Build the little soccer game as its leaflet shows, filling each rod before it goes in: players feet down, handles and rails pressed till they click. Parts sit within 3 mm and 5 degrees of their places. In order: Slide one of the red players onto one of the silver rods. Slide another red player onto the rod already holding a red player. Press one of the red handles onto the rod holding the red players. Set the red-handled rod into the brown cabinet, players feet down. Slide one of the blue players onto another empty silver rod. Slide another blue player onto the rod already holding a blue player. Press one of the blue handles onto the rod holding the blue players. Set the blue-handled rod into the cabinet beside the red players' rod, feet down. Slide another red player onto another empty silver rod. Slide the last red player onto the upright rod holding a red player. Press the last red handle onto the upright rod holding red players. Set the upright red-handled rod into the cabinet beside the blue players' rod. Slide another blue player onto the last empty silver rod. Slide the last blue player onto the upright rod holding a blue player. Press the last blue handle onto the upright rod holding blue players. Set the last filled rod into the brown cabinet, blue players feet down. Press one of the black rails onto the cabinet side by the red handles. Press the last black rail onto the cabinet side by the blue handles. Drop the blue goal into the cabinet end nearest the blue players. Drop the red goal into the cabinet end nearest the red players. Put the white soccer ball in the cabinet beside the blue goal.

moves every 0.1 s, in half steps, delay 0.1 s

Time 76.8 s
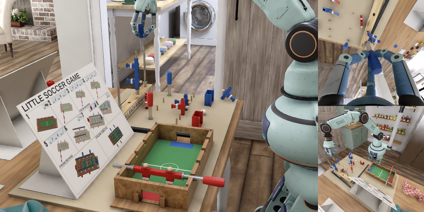C523 R476584644481598507411480541016t500486646i516509646m486508646e554511585

R474496506
R487500503
hold
hold
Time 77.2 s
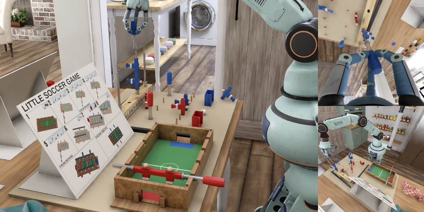C523 R470582645482598509412480542016t500486646i516509646m486508646e550517587

hold
R507504498502500507500
R515508498505502512500
R513508497506502510500
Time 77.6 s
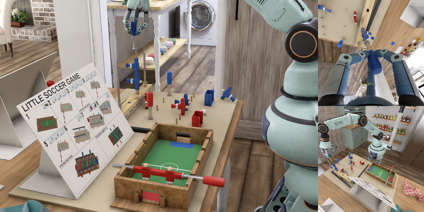C523 R470583645479597510412477542016t500486646i516509646m486508646e551515586

R505508497
R498508500
R498510500
R500512500t500520489i475484482
